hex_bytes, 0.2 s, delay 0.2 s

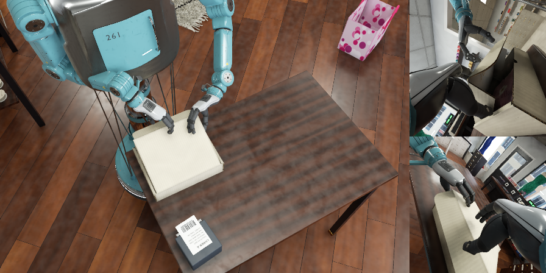R -187 1171 755, 10 99 -6, 87 -12 -48, 65, tips 15 6 124, 21 87 125, 4 87 125. L -55 1225 773, -14 70 -70, 56 64 52, 68, tips 15 -5 124, 21 -89 125, 4 -86 125. Base. Camera 1334, -2 86 52, 100 2 0

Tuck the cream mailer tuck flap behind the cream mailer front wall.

7FF7FA84F8008008005308008008008008008008008008008008008008008008004F2800800800800800800800800800800800800
